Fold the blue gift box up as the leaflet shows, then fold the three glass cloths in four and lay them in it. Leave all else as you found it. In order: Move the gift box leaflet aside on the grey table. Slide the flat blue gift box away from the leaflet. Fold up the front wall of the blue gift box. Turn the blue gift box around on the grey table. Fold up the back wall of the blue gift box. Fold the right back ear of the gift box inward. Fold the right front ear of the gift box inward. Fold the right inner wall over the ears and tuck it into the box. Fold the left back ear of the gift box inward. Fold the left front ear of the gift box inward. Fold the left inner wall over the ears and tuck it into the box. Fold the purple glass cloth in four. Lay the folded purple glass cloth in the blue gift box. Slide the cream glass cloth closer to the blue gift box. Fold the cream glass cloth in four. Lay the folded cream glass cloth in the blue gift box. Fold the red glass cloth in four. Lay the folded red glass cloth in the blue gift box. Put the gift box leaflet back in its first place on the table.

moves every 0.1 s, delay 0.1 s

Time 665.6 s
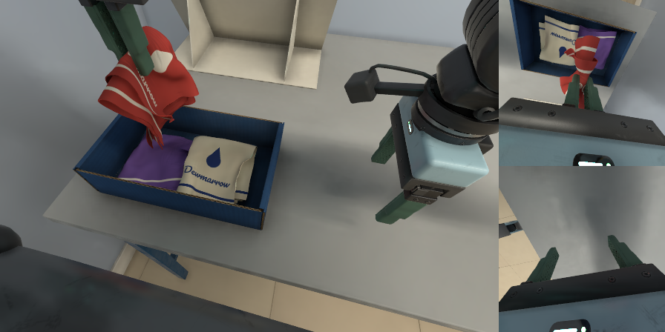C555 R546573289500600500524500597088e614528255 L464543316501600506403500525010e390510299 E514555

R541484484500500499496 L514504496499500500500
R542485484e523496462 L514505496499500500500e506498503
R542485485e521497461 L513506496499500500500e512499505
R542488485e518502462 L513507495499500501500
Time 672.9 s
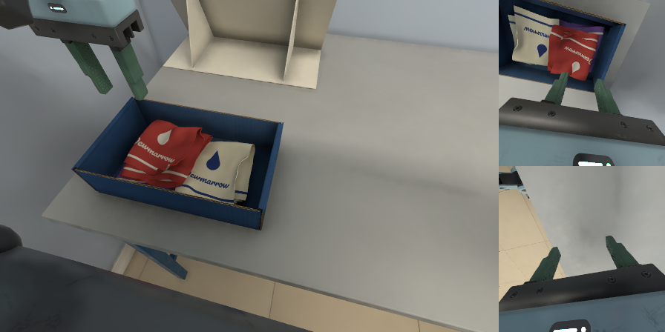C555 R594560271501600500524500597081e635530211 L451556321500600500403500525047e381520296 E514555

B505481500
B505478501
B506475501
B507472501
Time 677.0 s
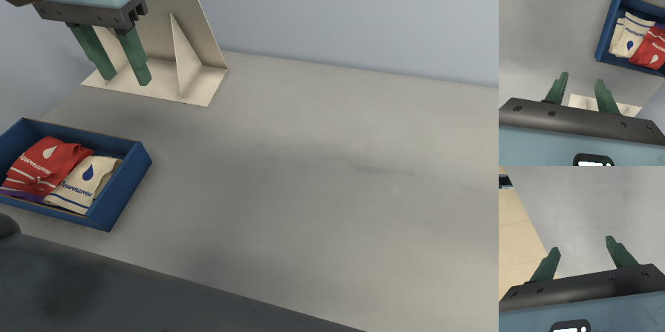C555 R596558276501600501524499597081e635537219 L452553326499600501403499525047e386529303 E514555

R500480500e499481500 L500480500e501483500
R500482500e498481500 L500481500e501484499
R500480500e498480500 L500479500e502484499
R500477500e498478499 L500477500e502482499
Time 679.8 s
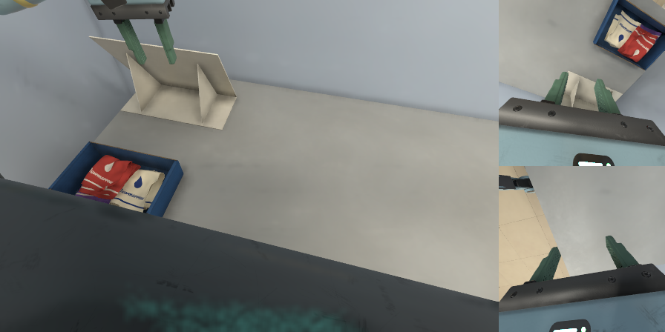C555 R601566296501600500524500597081e635544236 L454562355504600507400503503047e390536313 E514555

L490501521506485497500
L490501520506485497500
L490501520505485496500
L490501521505485496500
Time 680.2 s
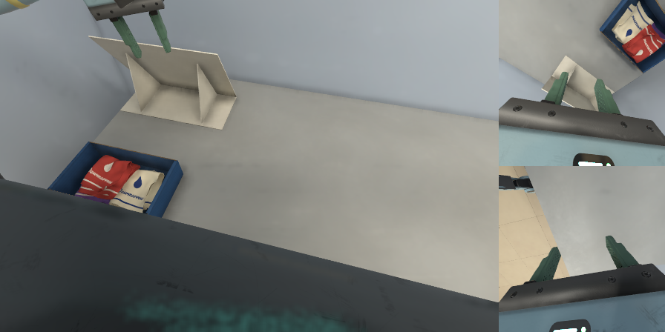C555 R601566296501600500524500597081e635543235 L449563364506598517402509481047e388536312 E514555

L490502521506485497500
L490502521506485497500
L490501520505485497500
L490501521505485497500
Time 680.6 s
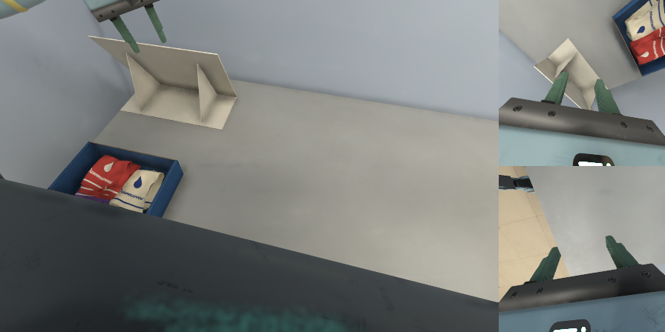C555 R601566296501600500524500597081e635543235 L445564373506596526410516460047e387537311 E514555

L490501521506485497500
L490502520506485496500
L489501520505485496500
L489502521505485497500
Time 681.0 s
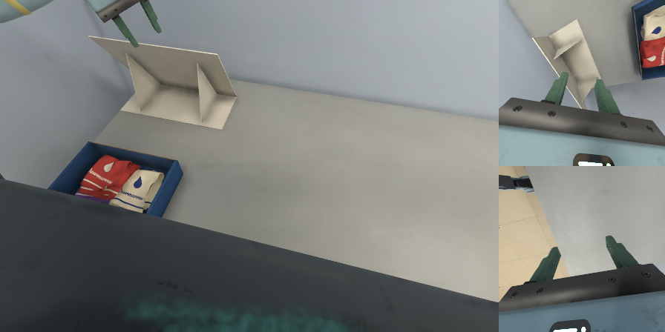C555 R601566296501600500524500597081e635543235 L441565382504594535422525442047e387539311 E514555

L490502521505485497500
L489502520505485497500
L489501520506485497500
L490501520506485497500
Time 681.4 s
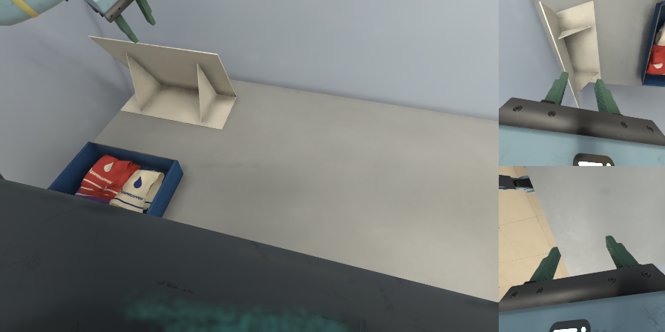C555 R601566296501600500524500597081e635543235 L436565391500591542439533428047e388540312 E514555

L490501520505485496500
L489502520505485496500
L488503521506485497500
L488506523505485497500
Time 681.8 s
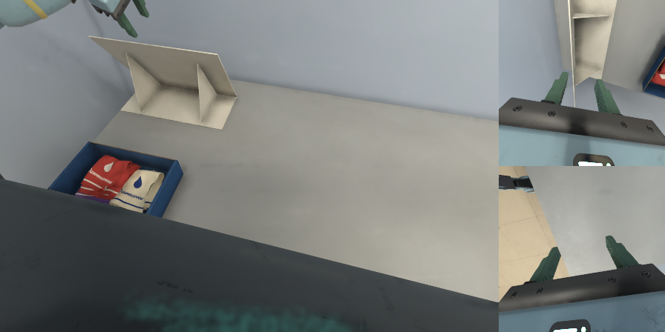C555 R601565296501600500524500597081e635543235 L431566400494587549459542419047e391541314 E514555

L488512525505486497500
L490522525504490498500
L492530524
L495526519501499500500
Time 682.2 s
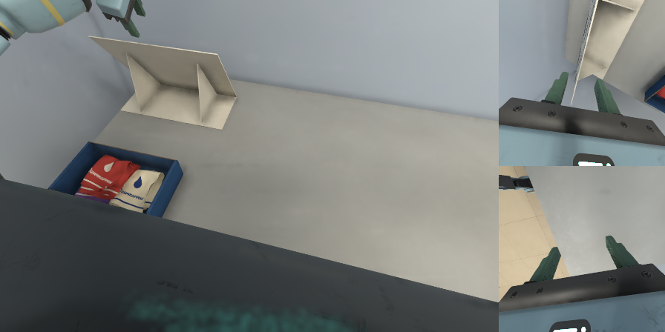C555 R601565296501600500524500597081e635543235 L426572411488584553477549416047e395543317 E514555

L497518512e508503503
L499509506500500500500
hold
hold
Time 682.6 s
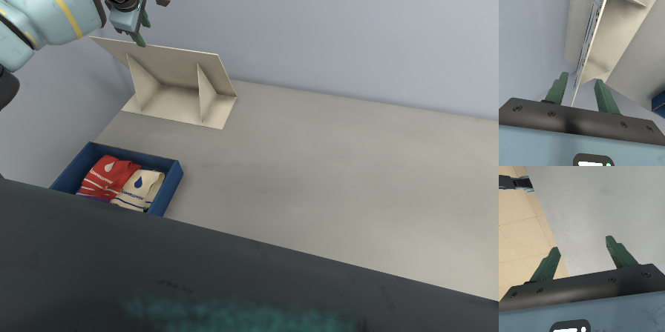C555 R601566296501600500524500597081e635543236 L425580418487584553478550416047e400546319 E514555

hold
hold
hold
L499503502
L499508504500500500497
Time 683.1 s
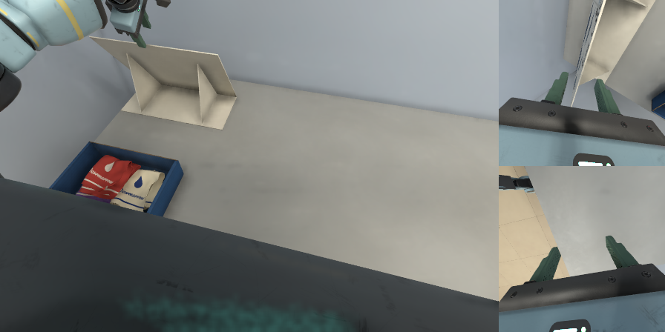C555 R601566296501600500524500597081e635543236 L425581418487584553478550416047e400546319 E514555

L498513506
L497515508500500500495
L497515509
L498516509500500500493
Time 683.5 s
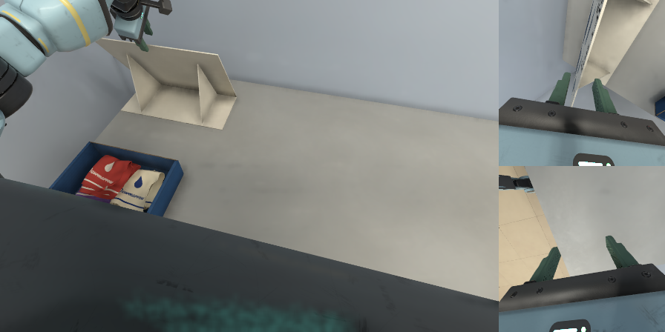C555 R601566296501600500524500597081e635544236 L424587421487584553478550416039e402548320 E514555

L498516509
L498515509500500500495
L498512507
L499508505
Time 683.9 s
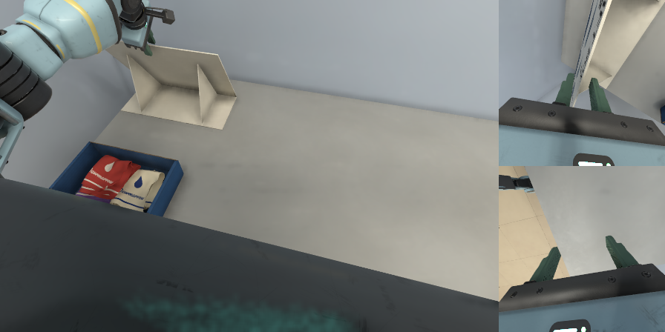C555 R601566296501600500524500597081e635543236 L423593425487584553478550416027e407551321 E514555

L499504503
hold
hold
hold
L500500500500500500484
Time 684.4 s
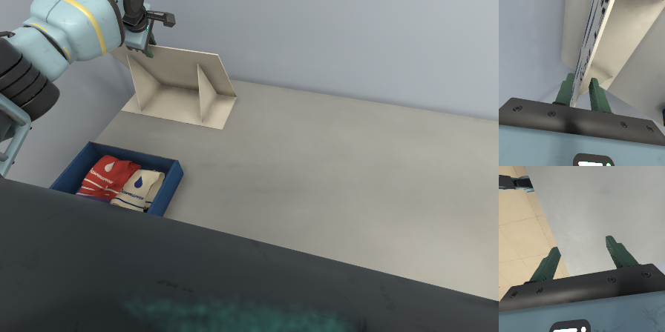C555 R601566296501600500524500597081e635543236 L422595426487584553478550416027e409551322 E514555

hold
hold
hold
L500499500500500500488
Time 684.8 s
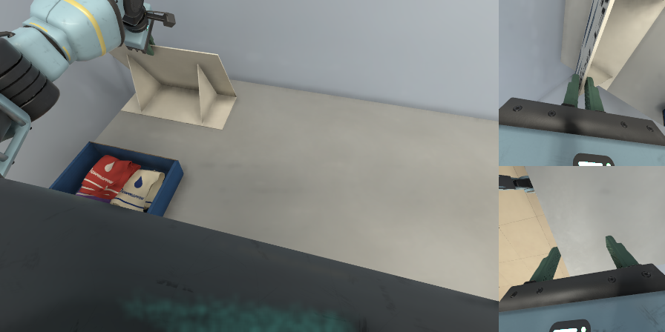C555 R601566296501600500524500597081e635543236 L422595426487584553478550416011e409551322 E514555

hold
hold
hold
L500500500
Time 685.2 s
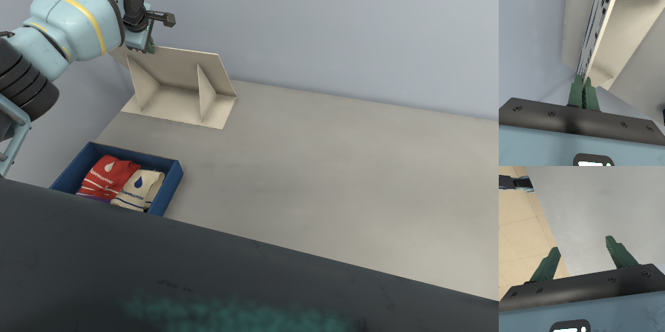C555 R601566296501600500524500597081e635544236 L422595426487584553477550416003e409551322 E514555

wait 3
L500497499
L501493499
L502487499
L503484499
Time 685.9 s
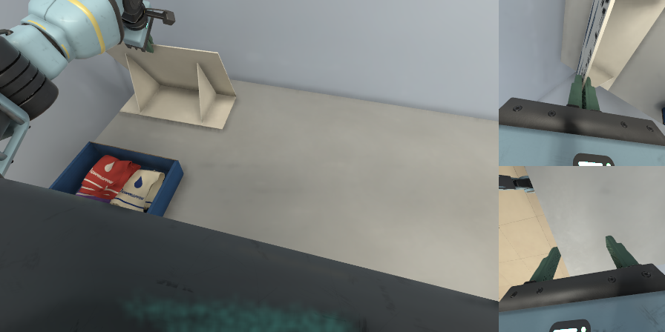C555 R601566296501600500524500597081e635543235 L423593425487584552478549416003e409551322 E514555

L503483499501501500500
L504484498501502500500
L505485498501503499500
L505486498
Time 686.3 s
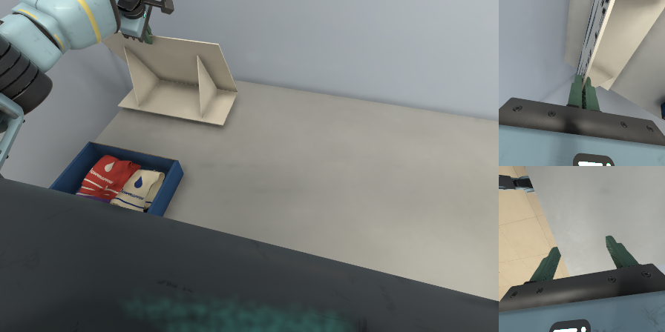C555 R601566296501600500524500597081e635543235 L424586425488584553476549416003e409548322 E514555

L503488498501501500500
L503491499501501500500
L502495500501501500500
L501498500
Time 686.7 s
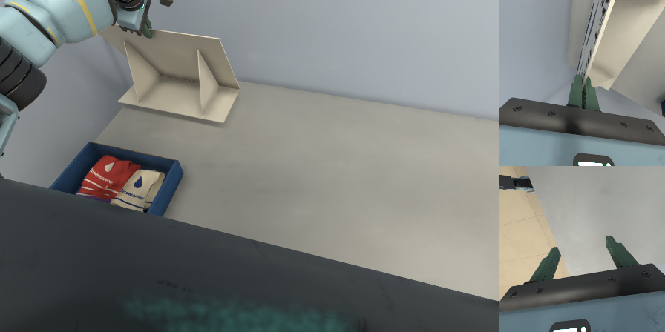C555 R601566296501600500524500597081e635543236 L426582424489584553474550417003e408547322 E514555

hold
hold
L506498497501504500500
L512497493501507500500e489498497
L518495490501511499500
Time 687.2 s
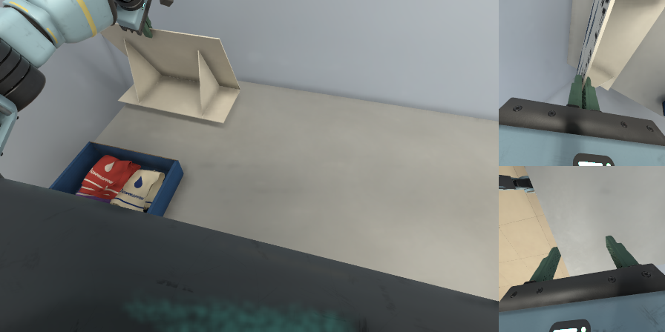C555 R601566296501600500524500597081e635543235 L427582423490584554472550418003e407547321 E514555

L521494488501513499500
L524495487500514500500
L523497487500514500500
L523498486501514500500
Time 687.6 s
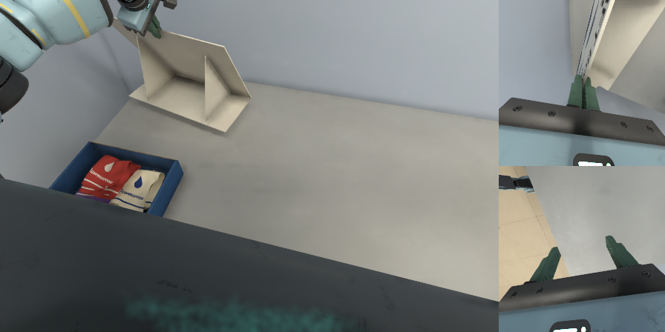C555 R601566296501600500524500597081e635543235 L436580418501584554457550424003e402547320 E514555

L523498486501514500500
L523498486501514499500
L523499486501514499500
L523499485501514500500
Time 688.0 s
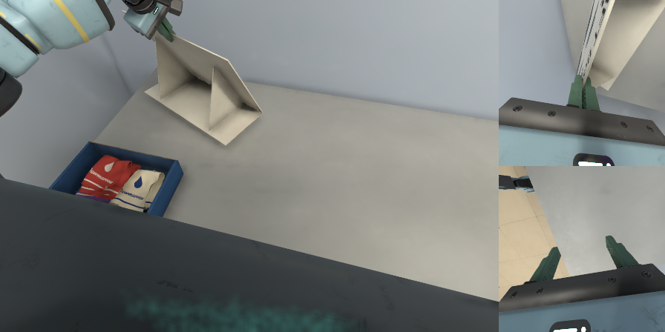C555 R601566296501600500524500597081e635543235 L446580412513584553442550436003e399548318 E514555

L522498485500514500500e497499499
L522499485500514500500e498498500
L522499486501514500500
L522499486501514499500
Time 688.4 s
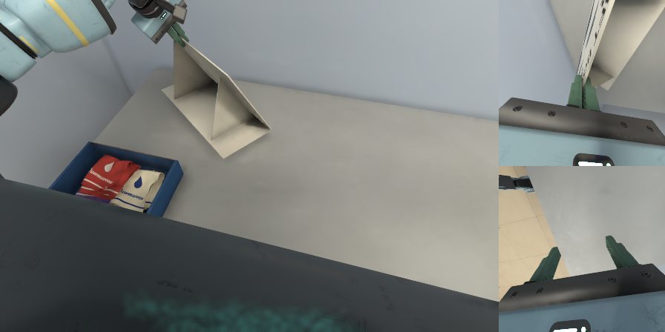C555 R601566296501600500524500597081e635543235 L456580405524584549429549450003e397549318 E514555

L522498486500514499500
L522499485500514500500
L522499485501514500500
L521499485501514499500
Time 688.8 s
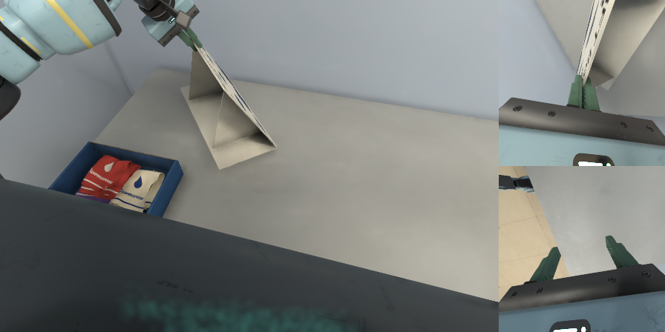C555 R601566296501600500524500597081e635543235 L465580399534584542420549466003e398550318 E514555

L521499486500514499500
L521499486500514499500
L521499485501514499500
L521499484501514499500
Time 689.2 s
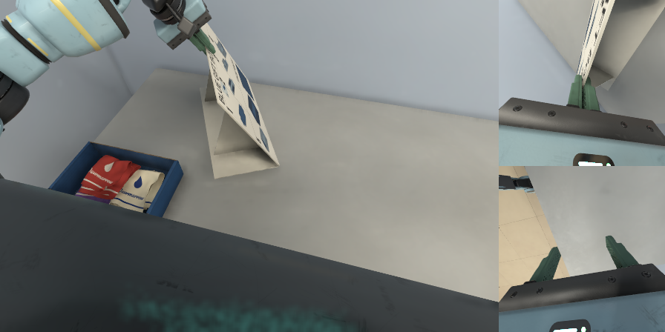C555 R601566296501600500524500597081e635543235 L475580392543584534415550485003e400551319 E514555

L521499485500513500500e508498504
L521499485500514500500e509498504
L521499485500514499500e509500504
L520499485500514499500
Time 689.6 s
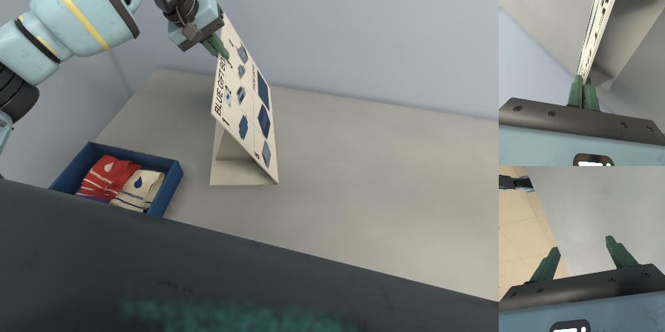C555 R601566296501600500524500597081e635543235 L484580385549584524413549504003e403551320 E514555

L520499485500514499500
L521498484500514499500
L520499485500513499500
L519499485500513499500
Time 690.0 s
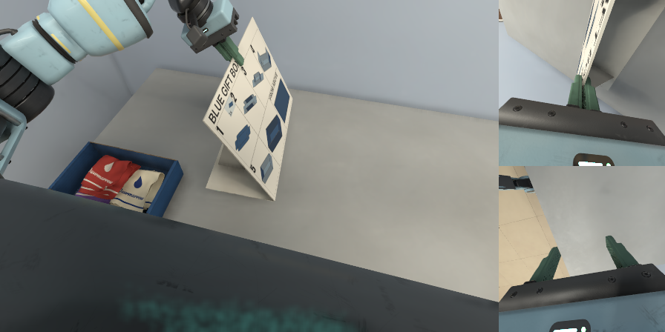C555 R601566296501600500524500597081e635543235 L493580378553584512416550522003e408552321 E514555

L517500486500513499500
L510500491500508499500
L503499497
L500498500500500500500
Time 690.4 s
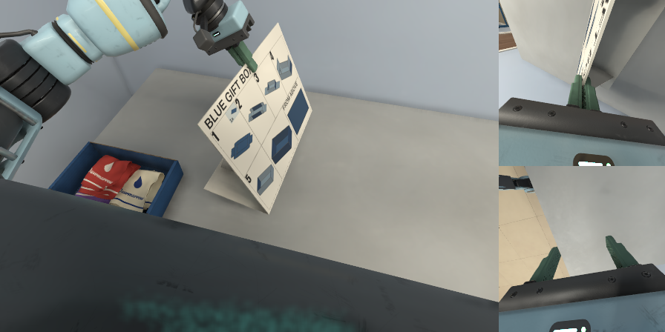C555 R601566296501600500524500597081e635543235 L500580373555584503422550536003e413553323 E514555

hold
L501499499500501499500
L506500494500506499500
L511500489500512499500
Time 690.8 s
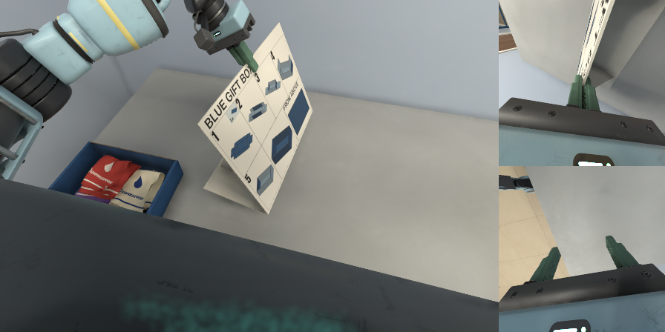C555 R601566296501600500524500597081e635543235 L500580373555584503422550537003e413553323 E514555

L513499487500514499500
L512499486500514500500
L510499487500514500500
L510499487500514499500
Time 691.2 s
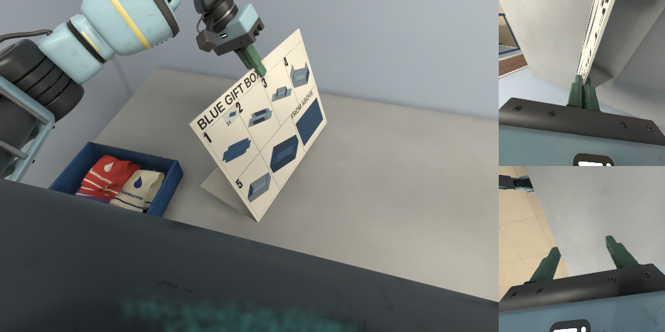C555 R601566296501600500524500597081e635543235 L505580367554584492431550552003e418553324 E514555

L510500487500514499500
L510500487499514499500
L510499487499513499500e514496503
L510499487500513500500
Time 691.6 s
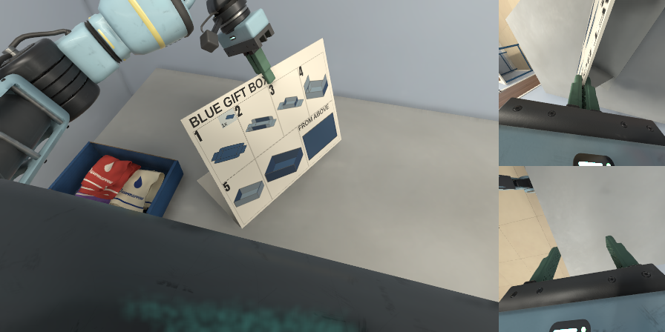C555 R601566296501600500524500597081e635543235 L509580362551584479444550566003e424553325 E514555

L509500487501514500500
L509499487500514499500
L509499488499514499500
L510499488499514499500
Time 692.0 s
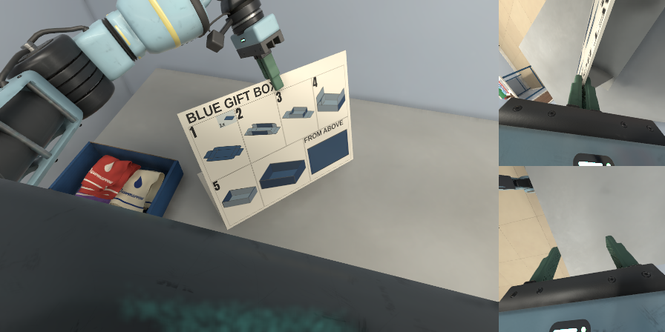C555 R601566296501600500524500597081e635543235 L513580356545584469459550576003e430552325 E514555

L510500488500514499500
L509499487500514500500
L508500487500514500500
L508500488500513499500
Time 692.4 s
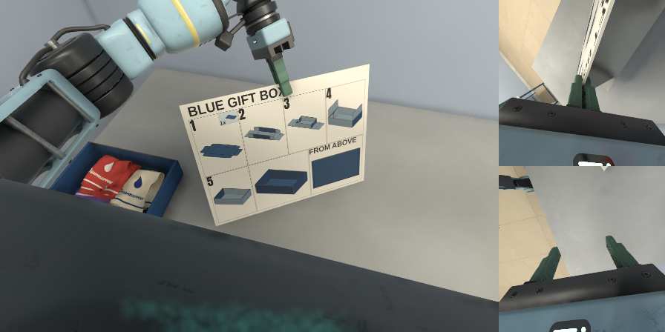C555 R601566296501600500524500597081e635543235 L518580351537584460477550583003e438552325 E514555

L506501489499513499500
L505502490499514500500
L504503491500514500500
L502503491500514500500
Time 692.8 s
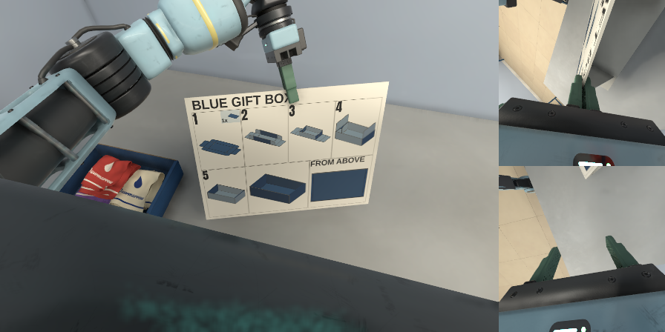C555 R601566296501600500524500597081e635543235 L520581346528583452496551586003e446551325 E514555

L500504491500514500500
L500504491499514500500
L501505491499514500500e512496498
L501506491500514500500e511493498
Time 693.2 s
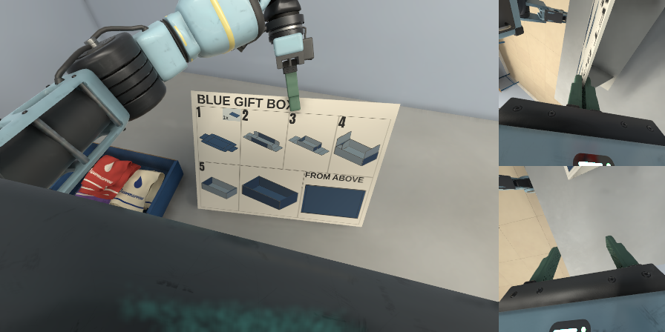C555 R601566296501600500524500597081e635543235 L521583342517584448515550585003e452551324 E514555

L500508492500514500500e510495498
L500510492499513500500e511499497
L500515494499510500500e509504497
L500513497500507500500e505501498
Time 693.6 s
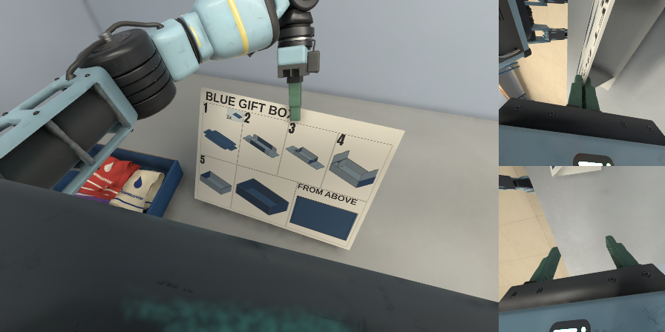C555 R601566296501600500524500597081e635543235 L521587338505583445533551580003e456549323 E514555

L500508498
L500502499499501500500
hold
hold
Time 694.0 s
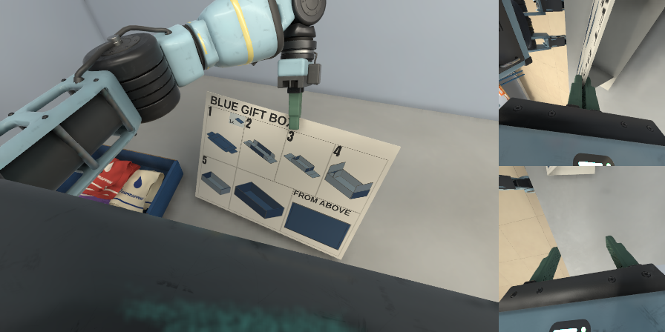C555 R601566296501600500524500597081e635543235 L521591337502583445538550577003e457550322 E514555

hold
L500501500
L500503500
L500504500
L499504500
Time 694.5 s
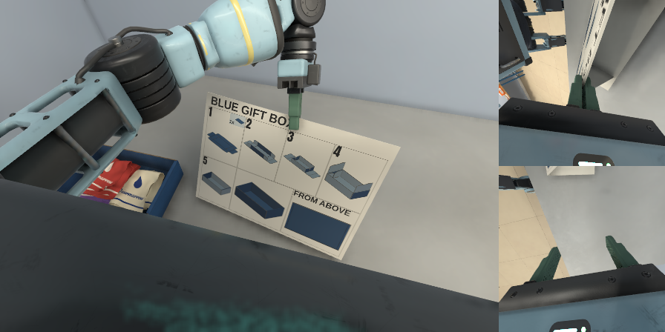C555 R601566296501600500524500597081e635543235 L521591337502583445538550577003e458550322 E514555

L499503500
L500503500
L500502500
L500502499
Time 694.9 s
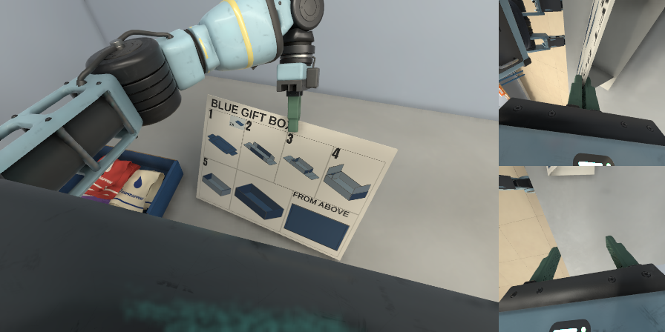C555 R601566296501600500524500597081e635543235 L521593337502583445538550577003e458551322 E514555

L500502499
L499503500
hold
L500498500499500500500
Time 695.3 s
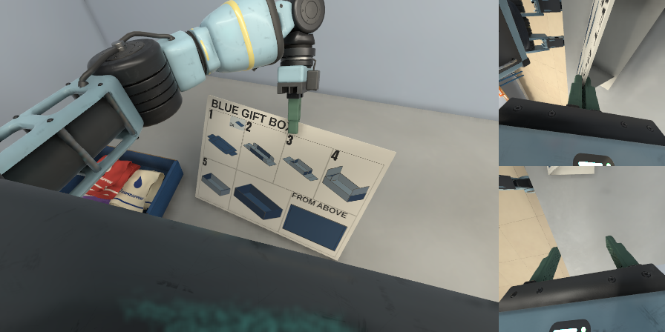C555 R601566296501600500524500597081e635543235 L521594337501584445538550578003e458551322 E514555

hold
hold
hold
hold
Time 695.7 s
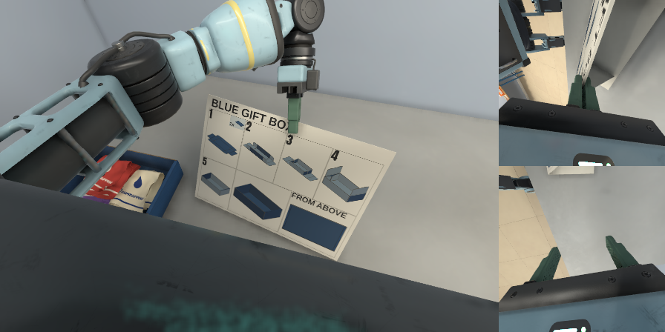C555 R601566296501600500524500597081e635543235 L521594337501584445538550577003e458551322 E514555

hold
L499499500
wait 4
L500501500
L500502500500500499500
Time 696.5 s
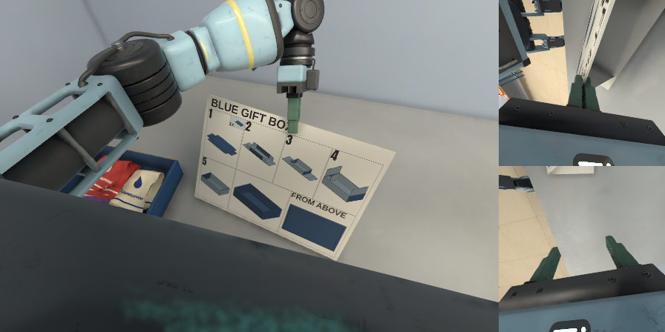C555 R601566296501600500524500597081e635543235 L521594337501584445538550577003e458551322 E514555

L500502499
L500502499
hold
L500501500
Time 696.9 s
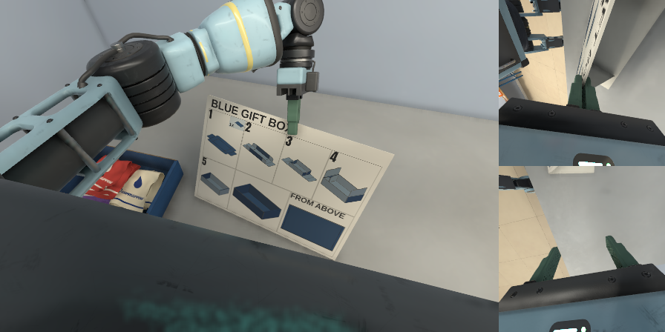C555 R601566296501600500524500597081e635543235 L521595337501584446538550578003e457552322 E514555

hold
hold
L500499500499500500500
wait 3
L500500500500500500510
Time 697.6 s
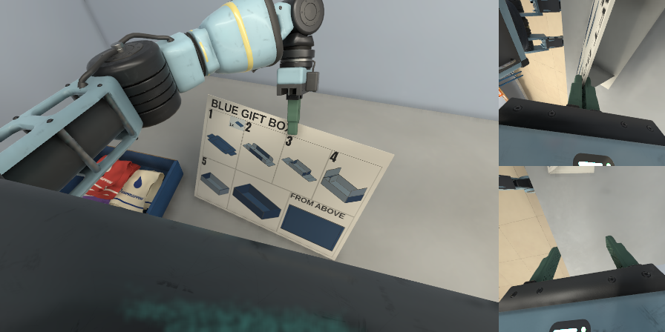C555 R601566296501600500524500597081e635543235 L521595337501584446538550578003e457552322 E514555

L500500500500500500509
hold
hold
L500500500500500500518
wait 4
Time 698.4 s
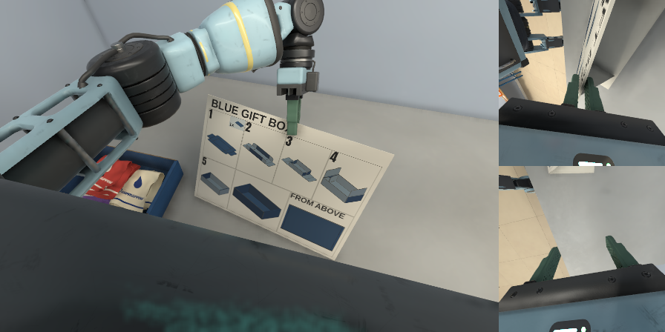C555 R601566296501600500524500597081e635543235 L521595337501584446538550578012e457552322 E514555

hold
hold
hold
L500499500500500500515
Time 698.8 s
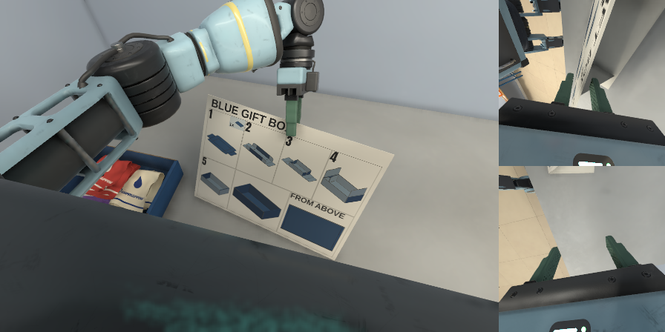C555 R601566296501600500524500597081e635543235 L521595337501584446538550578030e457552322 E514555

L500497502499500499500
L500495503
L500497502
hold
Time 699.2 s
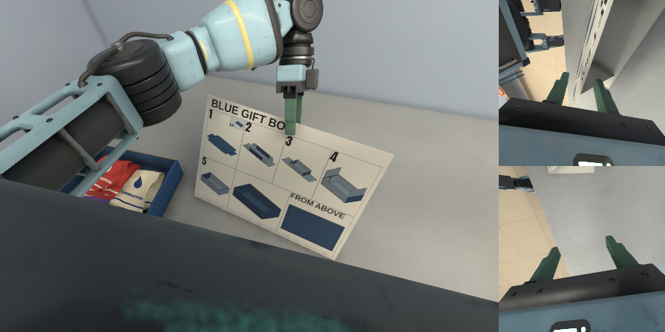C555 R601566296501600500524500597081e635543235 L521594338502584445538550578045e458551322 E514555

hold
L499493505
L499485510500500500504
L500476516
